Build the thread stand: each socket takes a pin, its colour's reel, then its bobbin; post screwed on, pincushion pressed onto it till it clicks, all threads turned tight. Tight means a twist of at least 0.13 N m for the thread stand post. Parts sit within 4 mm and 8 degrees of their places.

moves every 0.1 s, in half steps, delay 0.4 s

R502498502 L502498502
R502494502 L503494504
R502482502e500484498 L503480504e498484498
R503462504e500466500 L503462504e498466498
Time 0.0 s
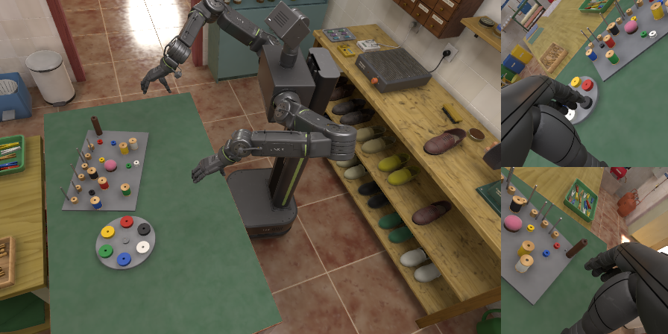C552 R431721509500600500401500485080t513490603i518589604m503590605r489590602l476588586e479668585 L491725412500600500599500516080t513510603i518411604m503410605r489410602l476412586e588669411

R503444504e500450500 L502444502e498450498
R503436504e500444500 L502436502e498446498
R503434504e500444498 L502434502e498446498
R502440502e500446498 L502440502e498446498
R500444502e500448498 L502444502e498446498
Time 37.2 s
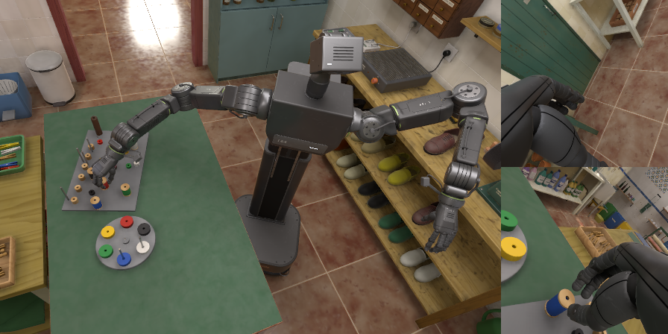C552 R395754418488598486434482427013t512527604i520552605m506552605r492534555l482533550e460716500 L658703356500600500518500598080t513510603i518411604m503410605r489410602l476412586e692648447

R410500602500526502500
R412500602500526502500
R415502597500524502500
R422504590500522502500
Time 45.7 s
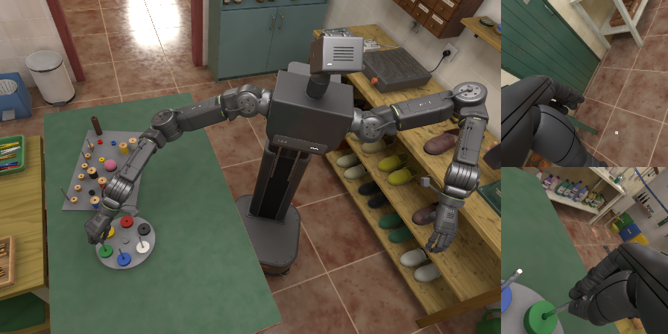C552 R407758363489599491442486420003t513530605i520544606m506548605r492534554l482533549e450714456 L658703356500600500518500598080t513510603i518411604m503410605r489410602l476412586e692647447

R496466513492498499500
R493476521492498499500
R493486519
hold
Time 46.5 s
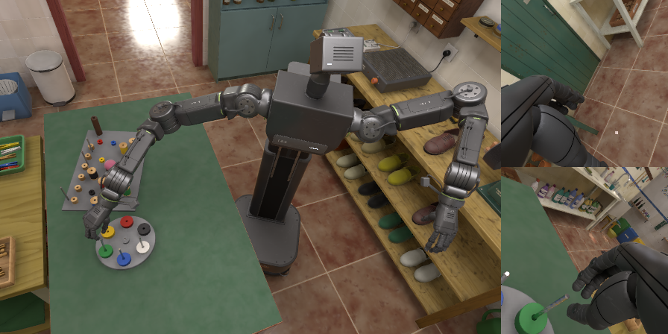C552 R406752366489598486443482420013t512527605i520552605m506552605r492534555l482533550e448710462 L658703356500600500518500598080t513510603i518411604m503410605r489410602l476412586e692647447

R510516511
R505516507
R500522502
R498528500502500500500
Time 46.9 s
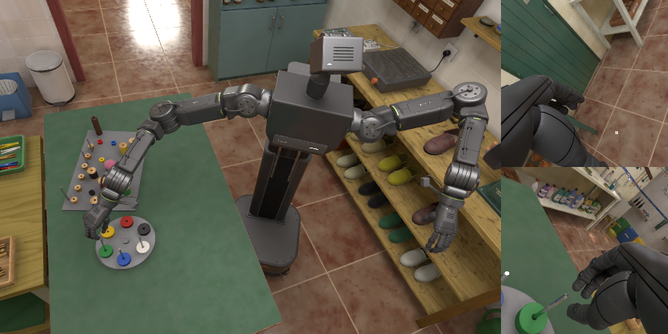C552 R406753366490598486442483420013t512527605i520552605m506552605r492534555l482533550e448709462 L658703356500600500518500598080t513510603i518411604m503410605r489410602l476412586e692647447

R498536500
R496538501
R496530501i500501501
hold
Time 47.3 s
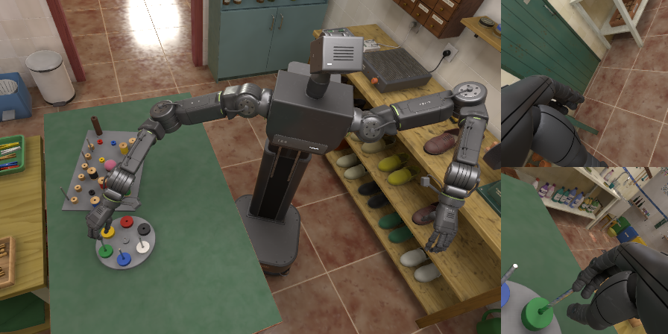C552 R407755367490598485442482420013t512527605i520552605m506552605r492534555l482533550e448710463 L658703356500600500518500598080t513510603i518411604m503410605r489410602l476412586e692647447

hold
hold
Ri501502502
R496520503i501503502
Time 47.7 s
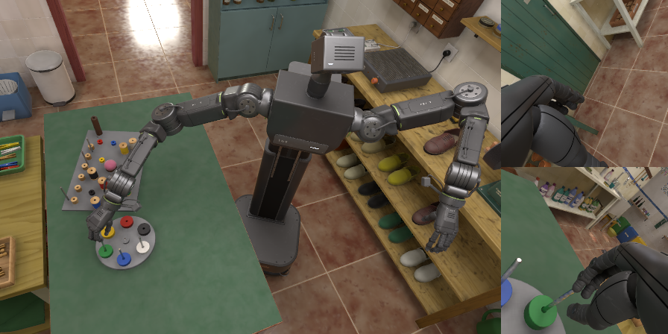C552 R407758366490598485442482420012t513526605i520551604m506552605r492534555l482533550e449712462 L659703356500600500518500598080t513510603i518411604m503410605r489410602l476412586e692647447

R497506507500504500500
R492492515496508503500
R479484548495514505500i500503501
R465480580493514507500i500501500
R465482604491514507500i500499499e489444589
R465486610491510507500e505478592
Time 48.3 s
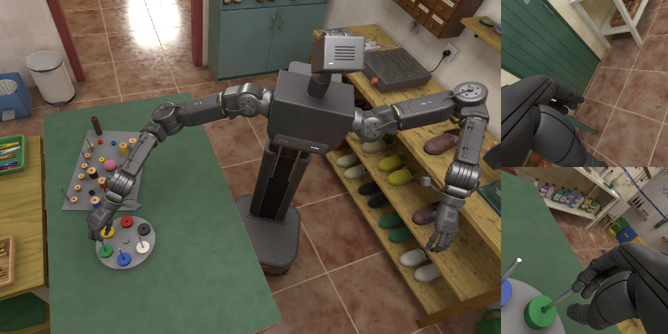C552 R407758367489598485442481421013t513526605i520552606m506552605r492534555l482533550e449712462 L659704357500600500518500598080t513510603i518411604m503410605r489410602l476412586e692647447

R462492615493512507500i500499499
R453494620495514507500
R448496627497514505500
R446498631498514502500
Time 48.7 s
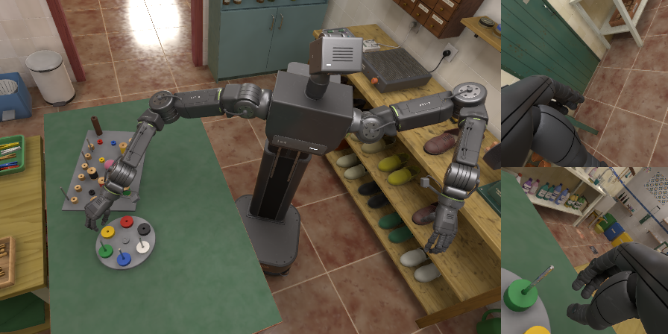C552 R401756377485597482436476427014t513526605i520554606m506552605r492534555l482533550e447704473 L657703356500600501518499598080t513510603i518411604m503410605r489410602l476412586e692647447

R448498631500514502500
R448498629500516502500e539520563
R450500627500516502500e542526555
R450502627500516502500e543532544
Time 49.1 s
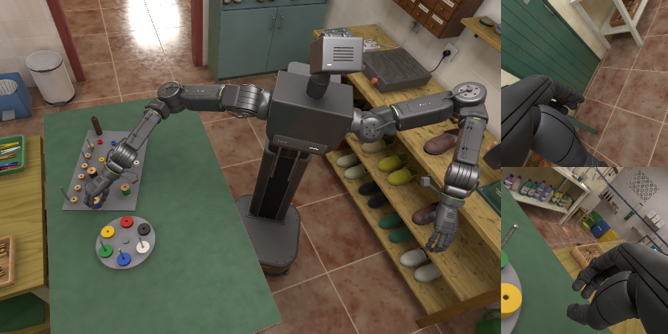C552 R394754397480596479432471432013t513526605i520553605m506552605r492534555l482533550e452708489 L658703356500600500518500598080t513510603i518411604m503410605r489410602l476412586e692648447

R450502627500514502500e538528537
R449502625500514500500e535526529
R449500625502514500500e527522522
R451500622504514497500e522520513
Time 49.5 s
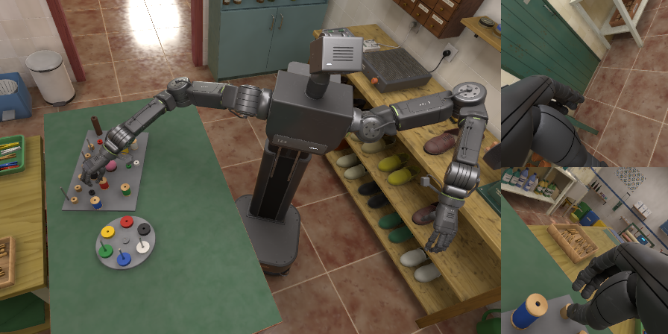C552 R385754419477595480427470438013t513526605i520553605m506552605r492534555l482533550e458711500 L658703356500600500518500598080t513510603i518411604m503410605r489410602l476412586e692648447

R451500622505514495500
R451500622505514493500
R452502616505514493500
R453502610505514493500
